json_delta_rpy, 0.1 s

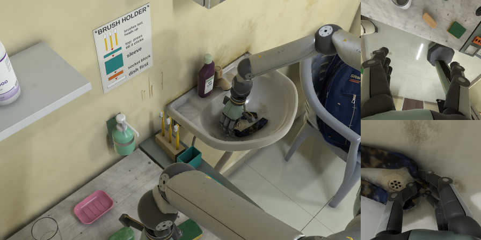R 611 -270 -7, 4 13 -99, 23 96 13, 0, tips 0 -8 146, 23 1 145, 0 10 148, -23 -4 144. L 460 447 338, 0 0 -100, 0 -100 0, 126, tips 0 76 145, 23 -74 147, 0 -74 147, -23 -74 147. Base. Camera 233 755 1259, 34 -57 -75, -85 -53 1

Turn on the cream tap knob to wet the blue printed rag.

{"right": {"position": {"x": -0.6, "y": -12.3, "z": 15.0}, "rotation": {"roll": -0.1, "pitch": -0.3, "yaw": 0.0}}}
